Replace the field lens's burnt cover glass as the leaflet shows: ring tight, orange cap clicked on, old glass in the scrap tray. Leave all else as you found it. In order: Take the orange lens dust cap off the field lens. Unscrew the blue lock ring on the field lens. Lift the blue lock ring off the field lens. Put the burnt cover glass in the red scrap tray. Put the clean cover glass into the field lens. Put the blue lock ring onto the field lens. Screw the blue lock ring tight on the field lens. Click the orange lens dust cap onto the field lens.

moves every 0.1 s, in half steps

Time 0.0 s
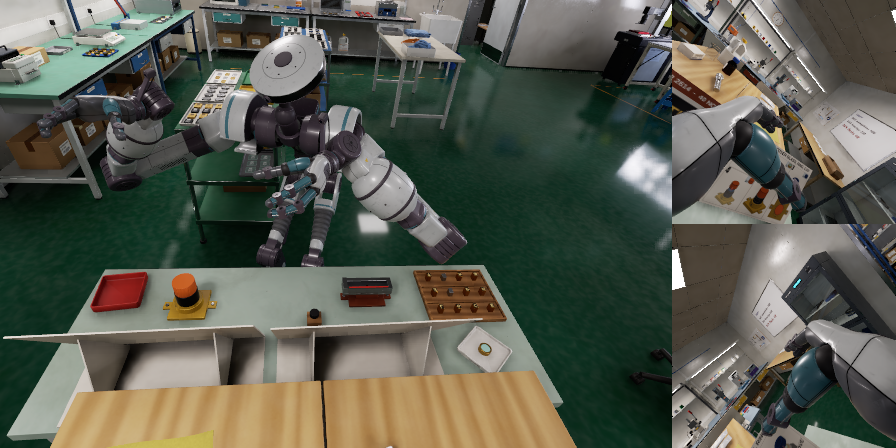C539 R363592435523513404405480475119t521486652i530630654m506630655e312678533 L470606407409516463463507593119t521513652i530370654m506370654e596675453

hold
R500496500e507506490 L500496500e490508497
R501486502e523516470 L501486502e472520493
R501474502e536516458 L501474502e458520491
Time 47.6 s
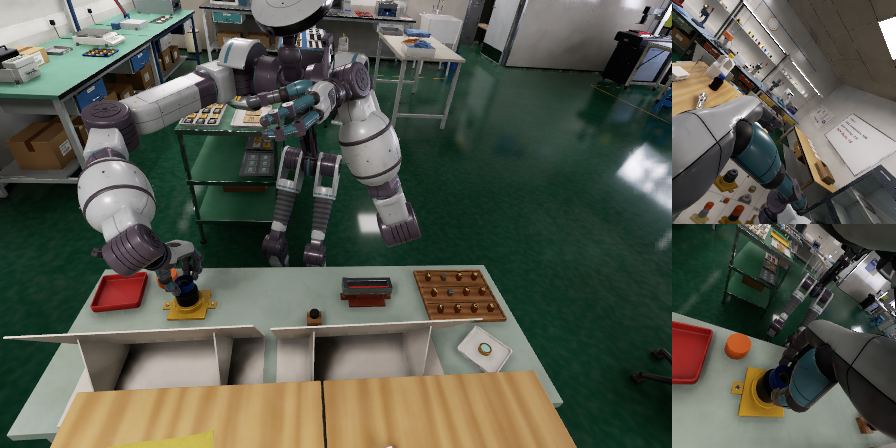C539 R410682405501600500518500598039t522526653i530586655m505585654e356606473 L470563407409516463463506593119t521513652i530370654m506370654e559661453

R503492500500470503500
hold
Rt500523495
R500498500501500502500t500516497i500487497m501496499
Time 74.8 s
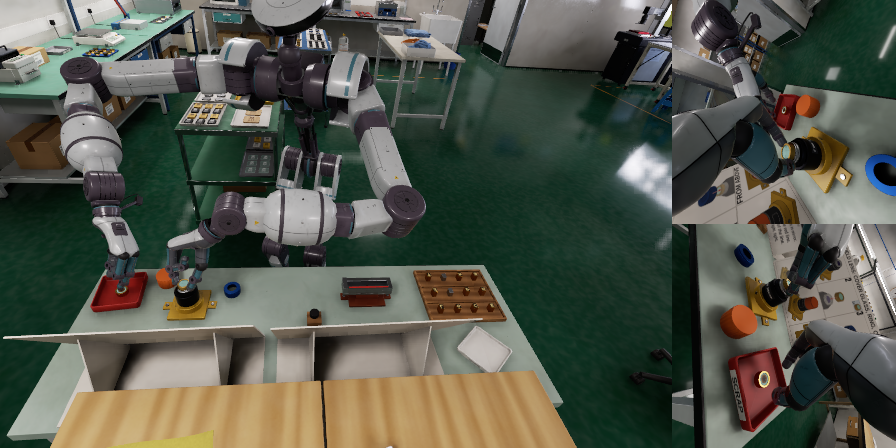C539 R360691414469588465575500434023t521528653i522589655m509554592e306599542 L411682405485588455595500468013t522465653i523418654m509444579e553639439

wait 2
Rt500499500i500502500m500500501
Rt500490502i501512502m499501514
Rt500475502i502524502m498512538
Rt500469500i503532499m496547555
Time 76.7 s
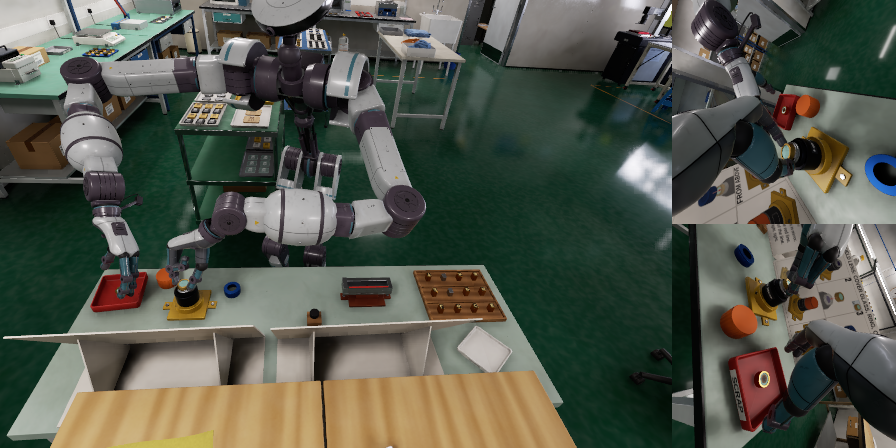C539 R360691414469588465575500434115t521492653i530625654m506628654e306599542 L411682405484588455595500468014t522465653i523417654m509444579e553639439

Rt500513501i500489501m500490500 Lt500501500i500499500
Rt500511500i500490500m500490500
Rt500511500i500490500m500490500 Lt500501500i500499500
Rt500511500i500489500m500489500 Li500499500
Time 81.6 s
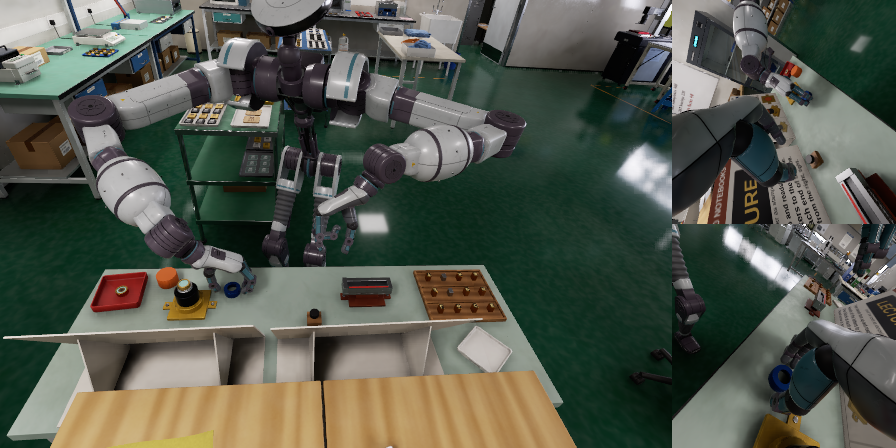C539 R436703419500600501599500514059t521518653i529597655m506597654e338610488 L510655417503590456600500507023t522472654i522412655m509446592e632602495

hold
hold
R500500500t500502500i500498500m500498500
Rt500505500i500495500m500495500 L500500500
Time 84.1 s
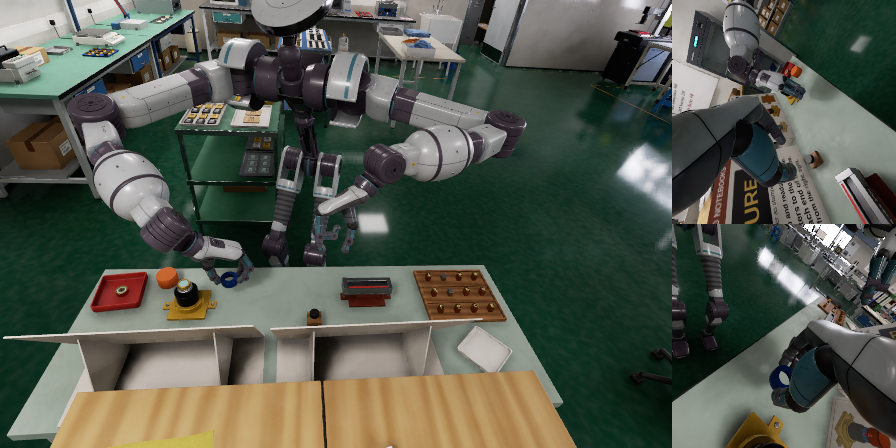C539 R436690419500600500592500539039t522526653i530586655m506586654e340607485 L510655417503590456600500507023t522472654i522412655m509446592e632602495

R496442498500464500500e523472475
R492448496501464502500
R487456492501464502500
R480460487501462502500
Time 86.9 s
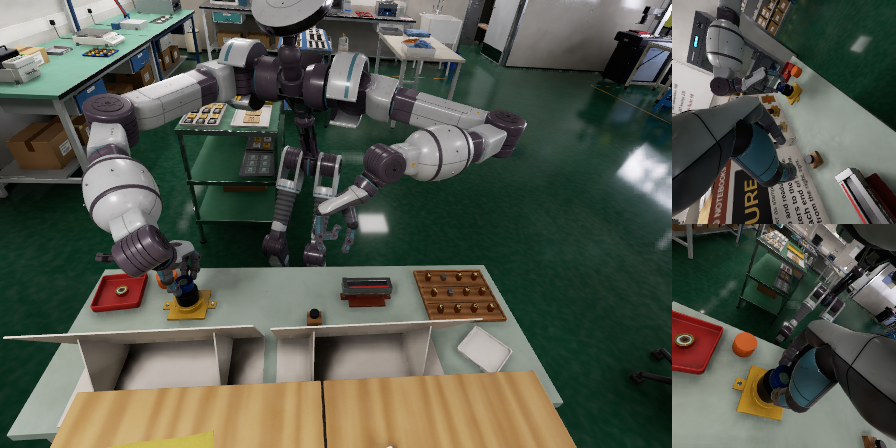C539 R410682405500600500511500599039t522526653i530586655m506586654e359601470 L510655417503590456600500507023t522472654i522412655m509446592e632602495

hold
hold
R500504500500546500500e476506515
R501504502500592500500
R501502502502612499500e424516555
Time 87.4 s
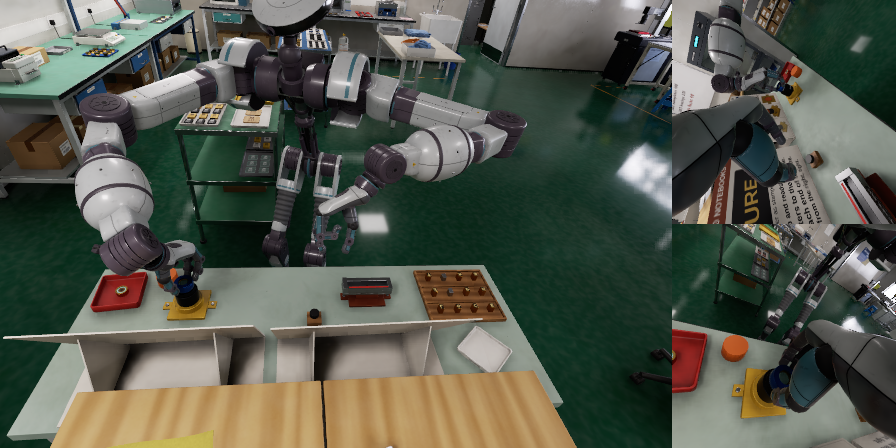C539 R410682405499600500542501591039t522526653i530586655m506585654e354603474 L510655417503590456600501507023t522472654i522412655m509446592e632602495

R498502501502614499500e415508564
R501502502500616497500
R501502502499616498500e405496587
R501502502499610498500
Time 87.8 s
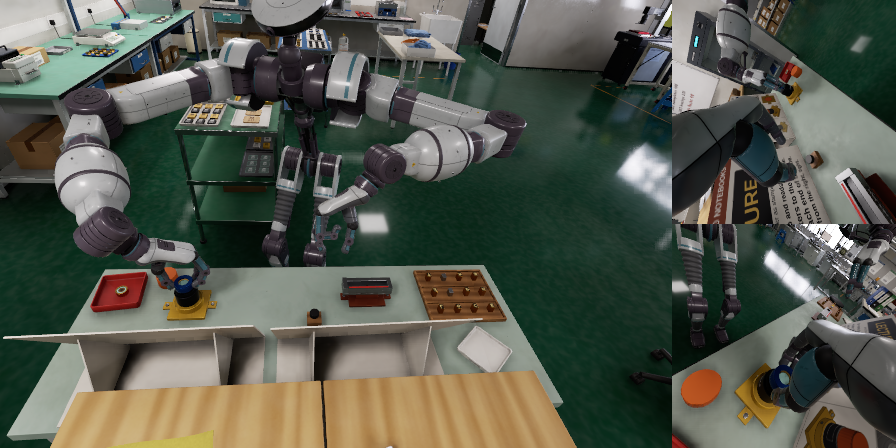C539 R410683405498600501592501540039t522526653i530586654m506585654e337603488 L510655417503590456600501507023t522472654i522412655m509446592e632602496

R503502500498602497500e430474576
R503502500499590496500
R501502502499576496500e462462546
R503502500499566498500
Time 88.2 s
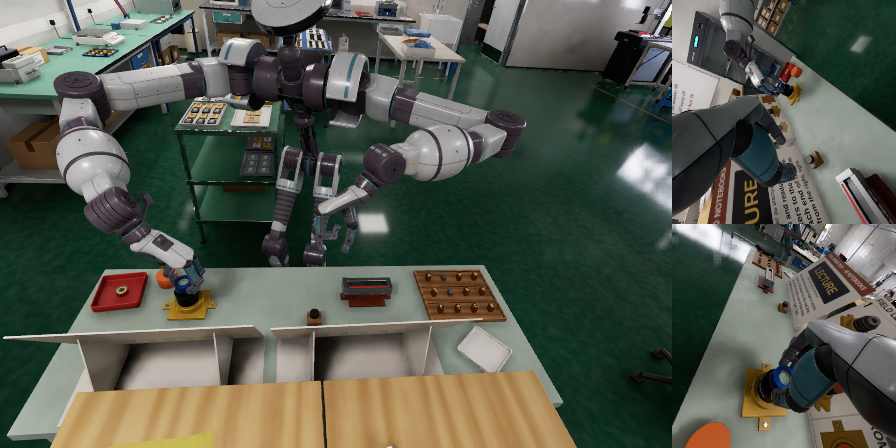C539 R410683405499600501596501471039t522526653i530586654m506585654e326596501 L510655417503590456600501507023t522472654i522412655m509446592e632602496

R503502500498562501500
R503502500498556501500
R500504500499550498500e502442503
R500504500499546498500e502452503
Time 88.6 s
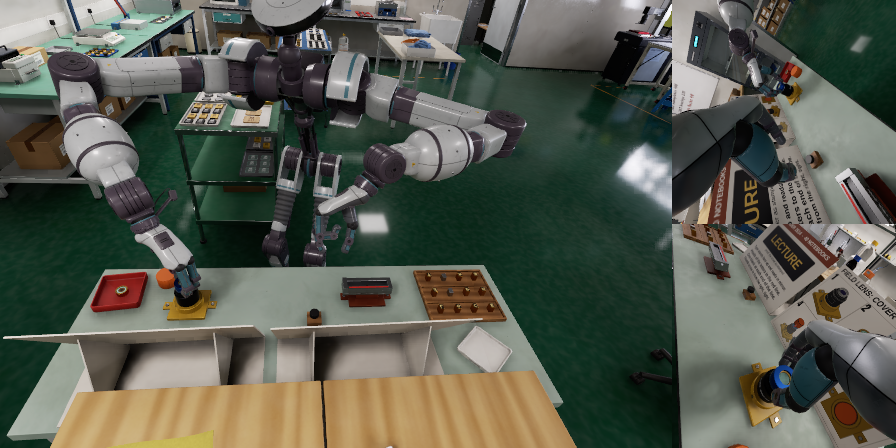C539 R410682405500600500572500431039t522526653i530586654m506585654e324584503 L510655417503590456600500507023t522472654i522412655m509446592e632602495

R501504502500546500500e500490503
R501504502501548502500e490528510
R500504500500554500500e485562514
R500504500498562501500e487582512
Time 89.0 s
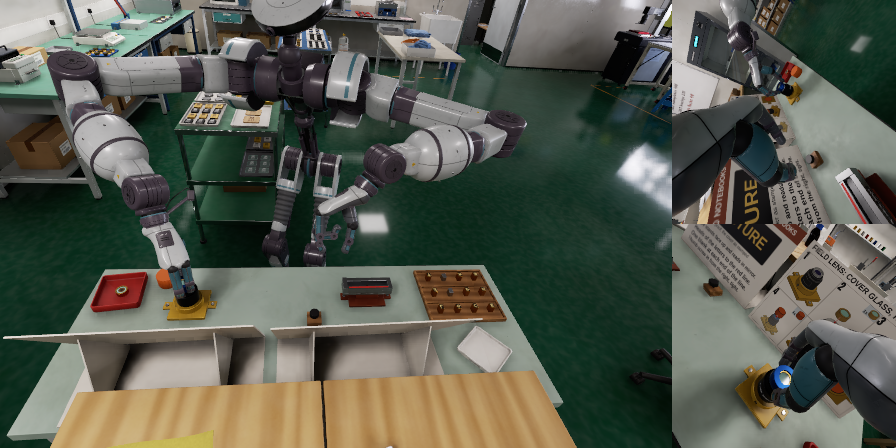C539 R411682405501600501544501410039t521526653i530586654m506585654e323588505 L510655417503590456600500507023t522472654i522412655m509446592e632602496

R499504498498566501500e493588508
R499504498500572503500
R497504500500582503500
R499504498500592503500e539524448
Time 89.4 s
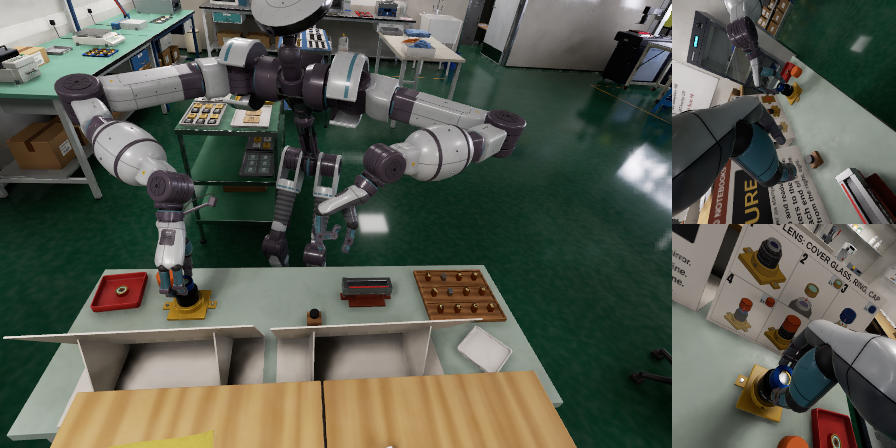C539 R411682405501600500501500400039t522526653i530586654m506585654e324601503 L510655417503590456600500507023t522472654i522412655m509446592e632602496

R497504500501602502500
R497504500502610503500t500517497i500489498m500495499e572526420
R497504500502614503500t500505499i500497499m500499499
R497504500502604506500t499500500i500501500m500501500e580532427
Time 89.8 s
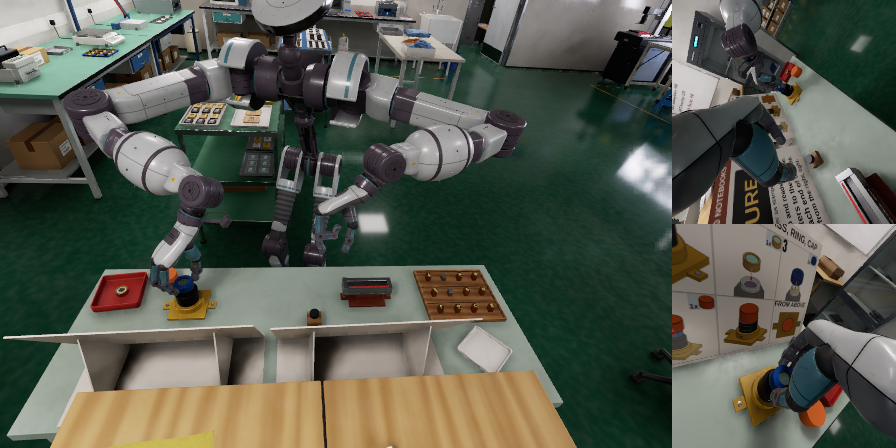C539 R410682404502600499425501434040t522525653i530586654m506585654e336607489 L510655417503590456600500507023t522472654i522412655m509446592e632602495

R498504501504564505500
R500502500502514503500t500501500i500501500m500501500
R498502501501454502500t501500500i500501500m500501500e471480522
R498500501500410500500t501498500i500504500m500504500
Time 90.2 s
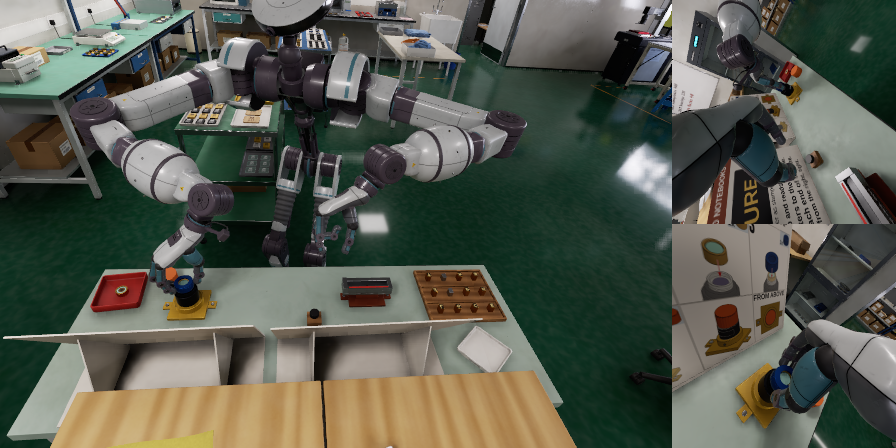C539 R410683404501600500416501445044t522523653i530588654m506587654e340608486 L510655416503590456600500507023t522472654i522412655m509446592e632602495

R500498503500390500500t500496500i500506500m500507500e423464574
R501498502499386498500
R501498502498392497500t499499500e437472575
R502500503498400497500t500502500
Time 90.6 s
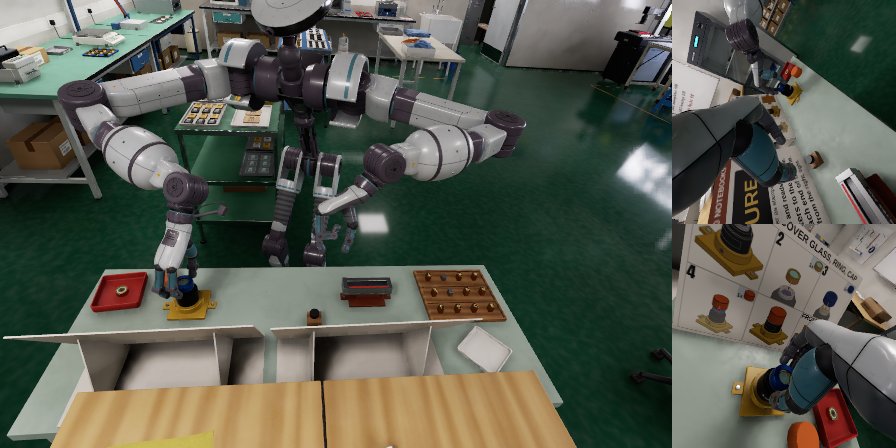C539 R410683405498600501480501402053t522520653i530593654m506594654e326602500 L510655417503590456600501507023t522472654i522412655m509446592e632602496

R501496502498414494500t500502500
R501500502501428494500e477466530
R500498500499436496500e491454512
R500496500499438496500
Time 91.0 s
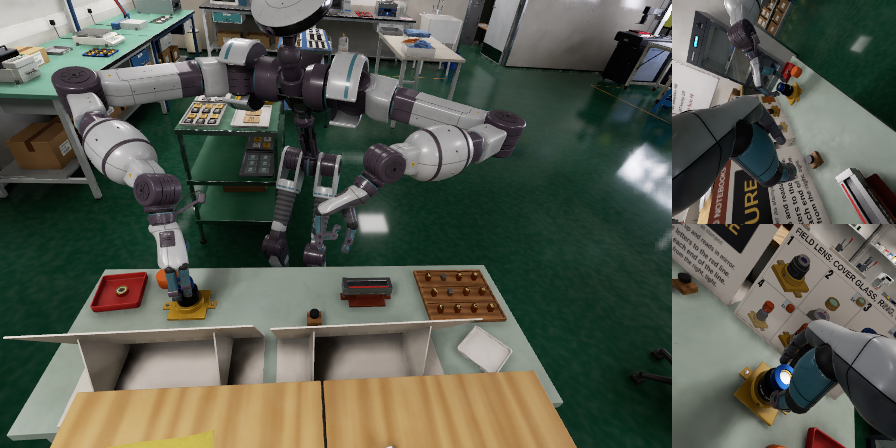C539 R411683405499600500536501407052t522522653i530594654m506594654e322595506 L510655417503590456600500507023t522472654i522412655m509446592e632602496

R501498502500442497500
R500498500500446497500
R500498500500448497500
R499498498500446497500e502540499
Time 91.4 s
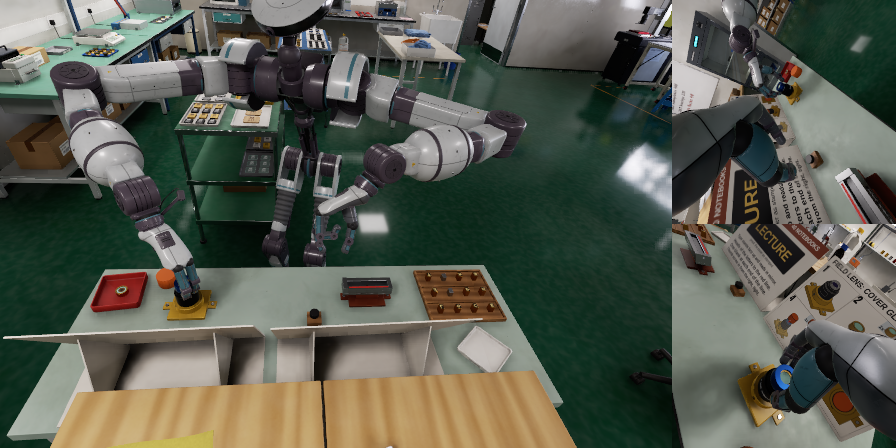C539 R411683405499600500566501425052t522522653i530594654m506594654e322593506 L510655417503590456600500507023t522472654i522412655m509446592e632602495

R500498500500442497500
R498500501502438496500
R500498500500436497500
R500498500502430499500
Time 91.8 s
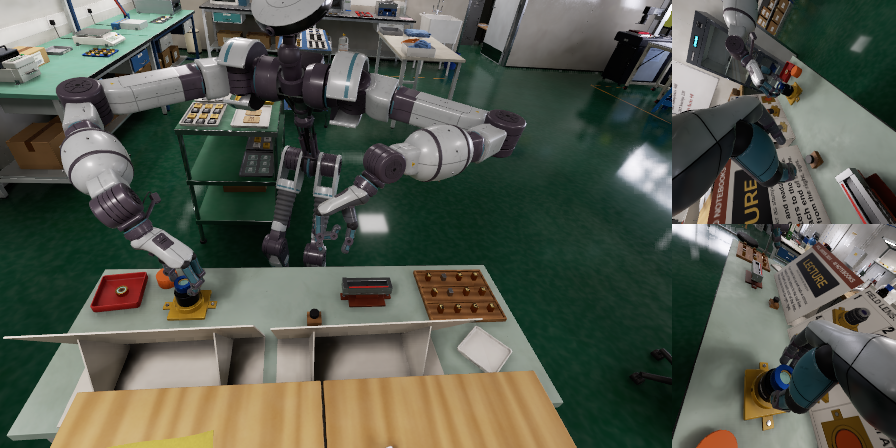C539 R410683405500600499594500465052t522522653i530594654m506594654e324604503 L510655417503590456600500507023t522472654i522412655m509446592e632602495

R500498500502418499500e545530446
R500500500502406499500
R500500497500396500500e574512419
R502500499501390502500
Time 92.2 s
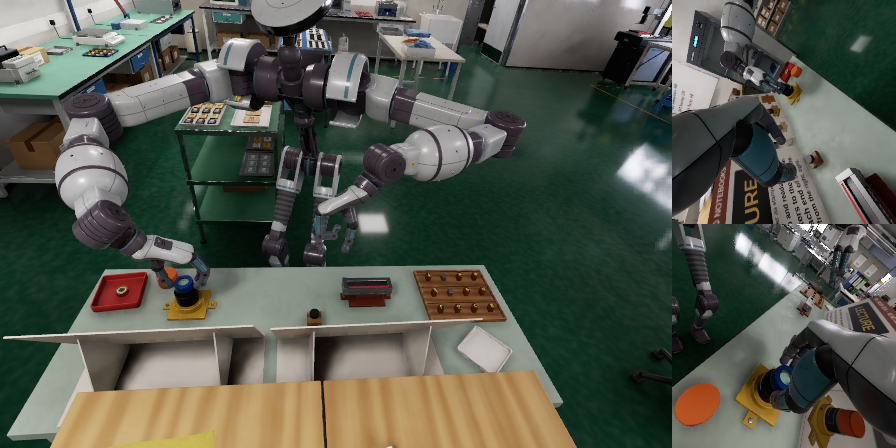C539 R410683406501600499595500530052t522522653i530594654m506594654e335609491 L510655417503590456600500507023t522472654i522412655m509446592e632602495

R502498499501386502500e593494414
R499500498502386503500t500502500i500499500m500499500
R499498498501386504500t500505500i500496500m500496500e588480431
R502500499501390504500i500495500
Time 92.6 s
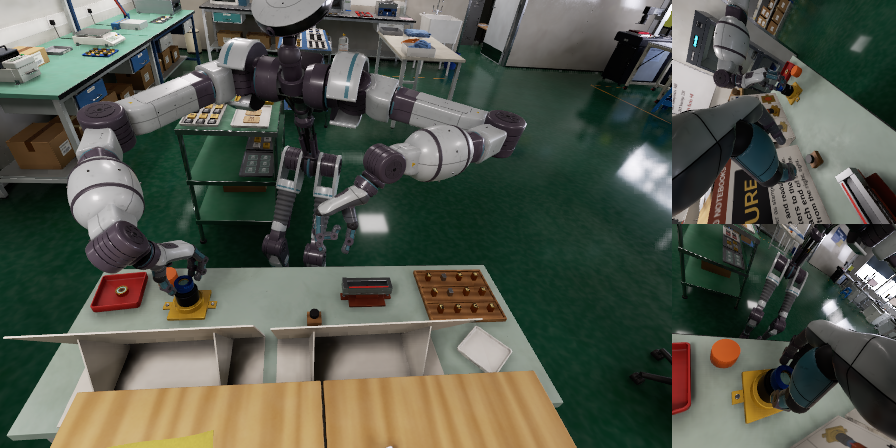C539 R410683406502600499543500590048t522524653i530592654m506593654e352608476 L510655417503590456600500507023t522472654i522412655m509446592e632602495

R500496497501428504500t499500500i500495500m500496500
R502500499501472504500t499499500i500496500m500496500
Ri500496500m500496500
Ri500501500m500496500
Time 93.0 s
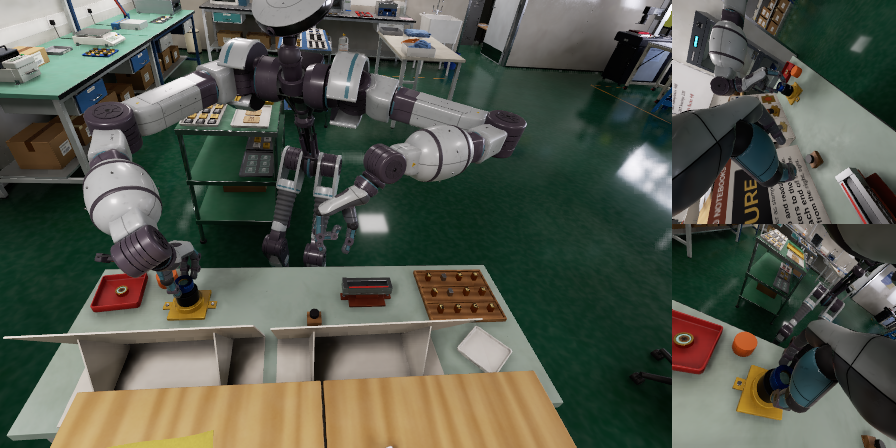C539 R410683405500600500512500599044t521524654i530588655m506587654e358607472 L510655417503590456600500507023t522472654i522412655m509446592e632602495

R500500500501504502500m500499500
R500500500501540502500t501509499i499495499m500499500e481500512
R501500502500584500500t501518497i499488498m500496499
R498498501500610500500t502525494i499484496m500493497e427514553
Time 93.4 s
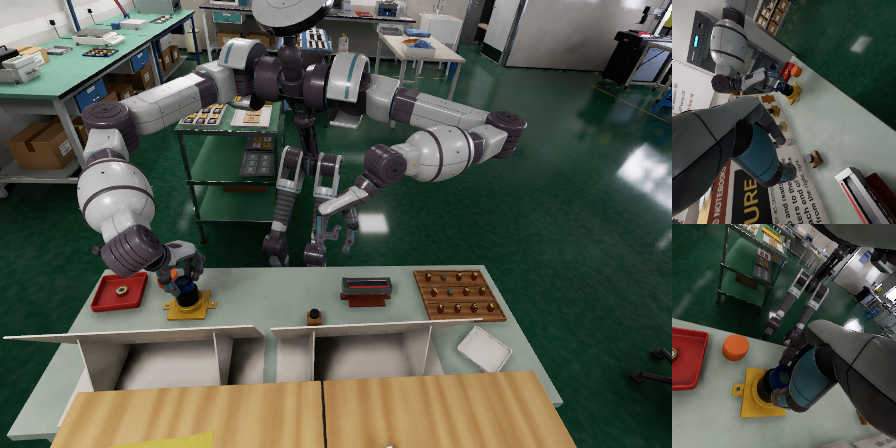C539 R410683405499600500540501592040t521526653i530587655m506586654e354608474 L510655416503590456600501507023t522472654i522412655m509446592e632602496

R500498503502614499500
R501498502500614497500t503524494i500483496m501492498e411506578
R501498502499614498500
R501496502499610498500e414492588
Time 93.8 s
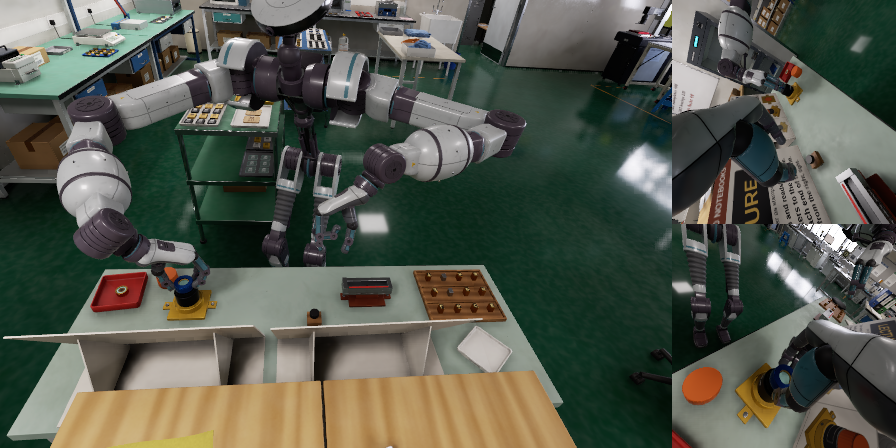C539 R410683405498600501595502532039t521527653i531586654m506586654e337609489 L510655417503590456600501507023t522472654i522412655m509446592e632602496

R501498502498604497500
R501498502498592497500e439474569
R501498502498578497500
R501498502499570498500e468454537
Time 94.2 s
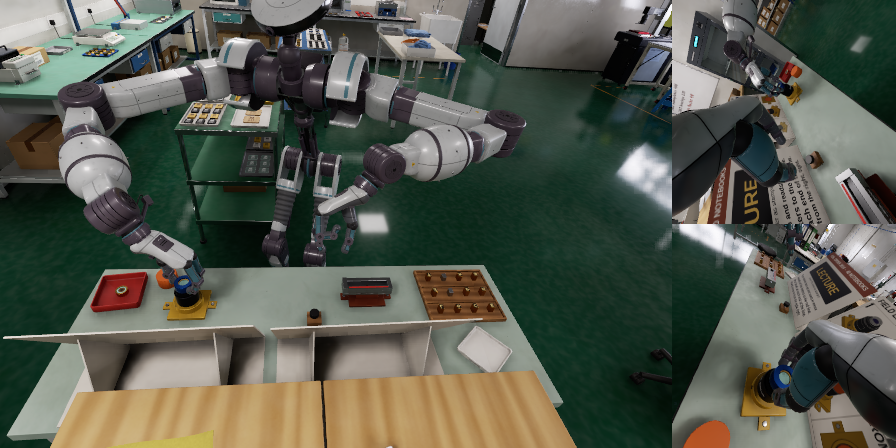C539 R410683405499600501594501466039t520526653i531586655m506585654e325604502 L510655417503590456600500507023t522472654i522412655m509446592e632602496

R501500502499566498500e480440523
R501500502498560501500
R501500502498556501500
R501500502500554500500e493490510
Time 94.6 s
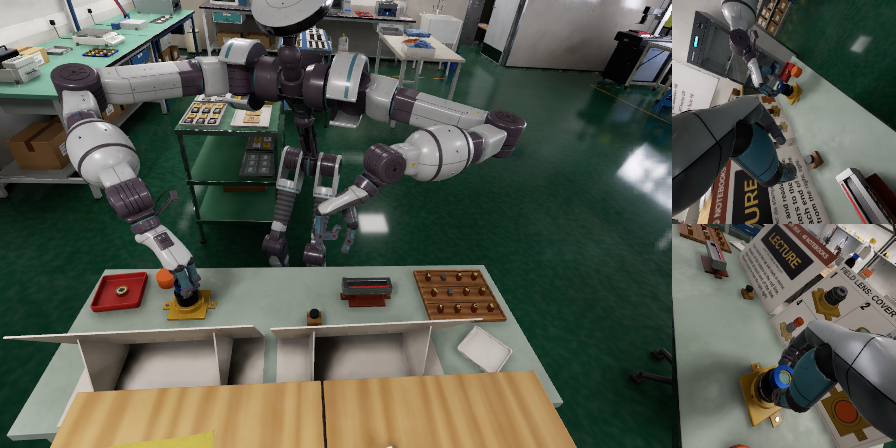C539 R410683405500600501570501429039t520526653i531586655m506585654e322593506 L510655417503590456600500507023t522472654i522412655m509446592e632602496

R501500502500552500500e491528514
R500502500498558501500t505524495e490558517
R500502500498566501500e495578514
R500500500500570503500e504586505
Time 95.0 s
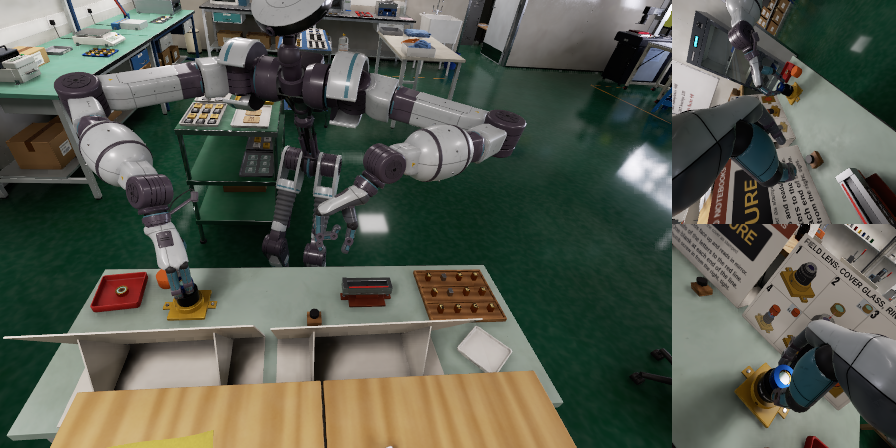C539 R411683405501600500535500406039t521526653i531586655m506585654e320603509 L510655417503590456600500507023t522472654i522412655m509446592e632602496

R499500498500576503500
R499502498500586503500
R499502498500594503500
R499502498500604503500e558528431
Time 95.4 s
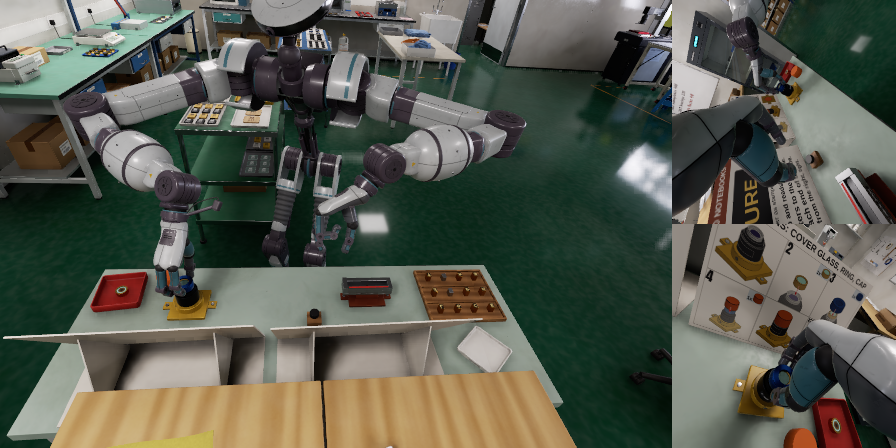C539 R410683405502600500475500403039t522526653i531586655m506584654e326614503 L510655417503590456600500507023t522472654i522412655m509446592e632602495

R499502498501610504500t501518496i499489497m500496498
R499502498502614503500t500505499i500497499m500499499e584534416
R499500498502604503500t500501500i500501500m500501500
R499500498502564506500t501500500
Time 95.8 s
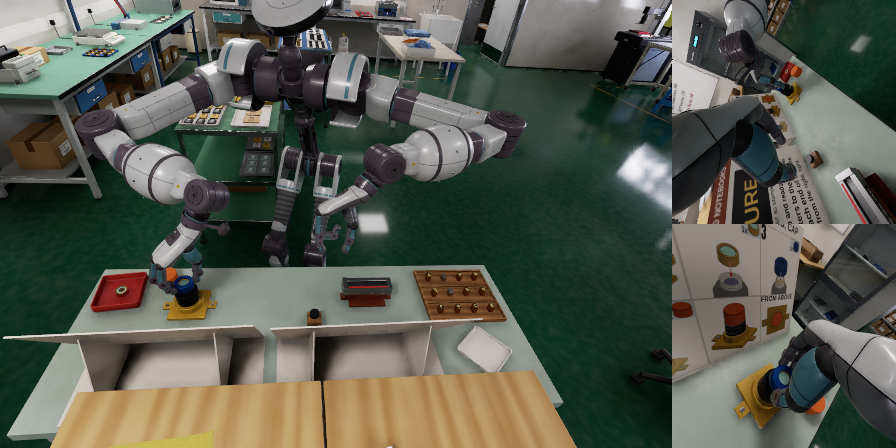C539 R410683405502600499418501442041t521525653i531586654m506585654e340621489 L510655417503590456600500507023t522472654i522412655m509446592e632602495

R500500500502512506500t501500500i500501500m500501500
R498500501502454503500t501500500i500502500m500501500e470476523
R498500501500410500500t501498500i500504500m500504500
R500498503499390498500t500496499i500506500m500508500e420460576
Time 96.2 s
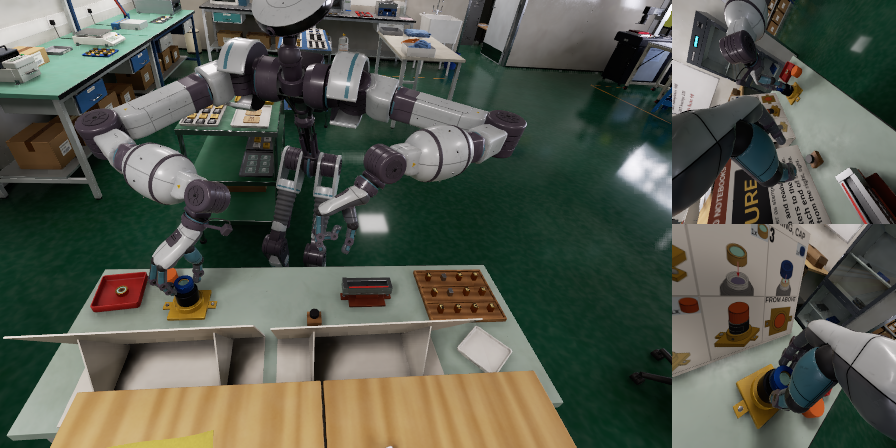C539 R410683404500600500422500438044t523523654i531588654m506587654e336619492 L510655416503590456600501507023t522472654i522412655m509446592e632602496

R501500504499386498500m500506500
R501498502498392497500t499500500i499503500e434468575
R501500502499400496500t499502500
R500496500499412496500e460474550
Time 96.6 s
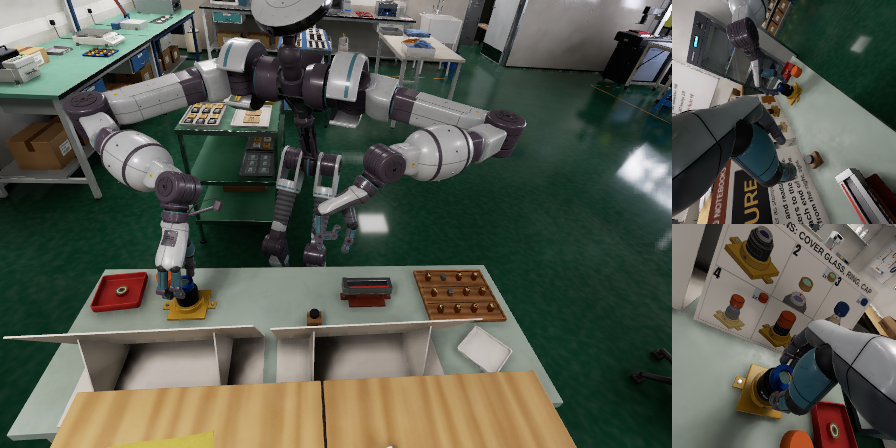C539 R411683405498600501498501400052t522521653i530594654m506593654e324612506 L510655417503590456600501507023t522472654i522412655m509446592e632602496

R501498502499424496500e473462531
R501498502499432496500
R498498501501434494500e490470510
R498498501501436494500
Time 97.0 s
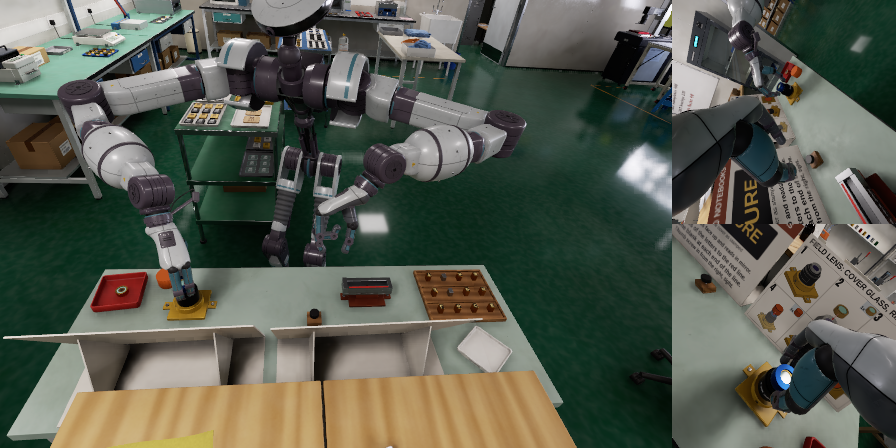C539 R411683405499600500549501413052t522522653i530594654m506593654e320605509 L510655417503590456600500507023t522472654i522412655m509446592e632602496

R500498500499440496500
R500500500500440497500
R500498500500438497500e513504480
R501498502500436497500
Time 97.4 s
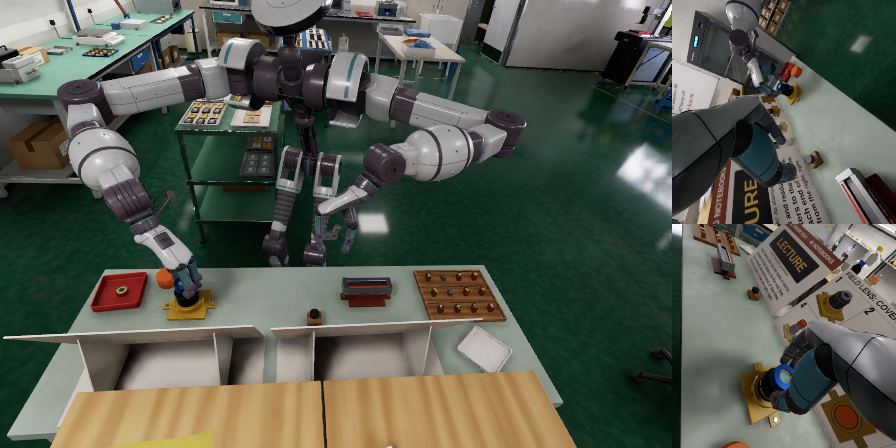C539 R410683405499600500581500442051t522522653i530594654m506593654e321605507 L510655417503590456600500507023t522472654i522412655m509446592e632602495

R500496500500436497500e524520469
R500500500502432499500
R500498500502420499500
R500502503503408500500e558520431
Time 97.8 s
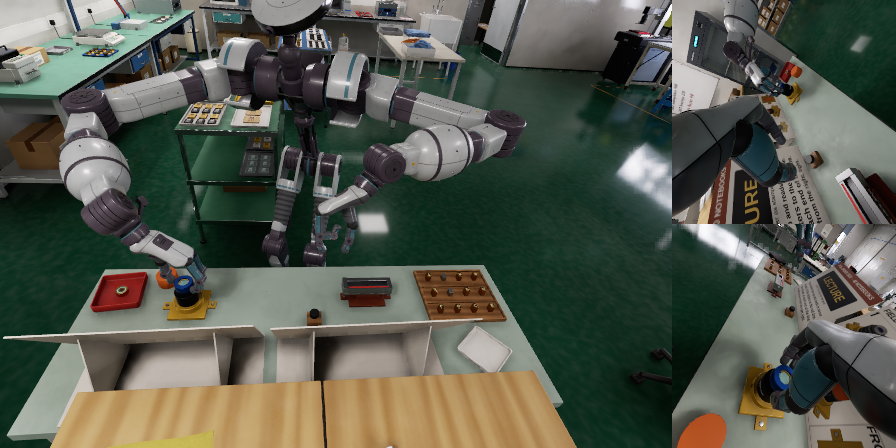C539 R410683406500600499599500489051t522522653i530594654m506593654e328611500 L510655417503590456600500507023t522472654i522412655m509446592e632602495

R499500498502398499500
R500500497500390500500e583504414
R502502499501386502500
R502498499502386503500e596482415
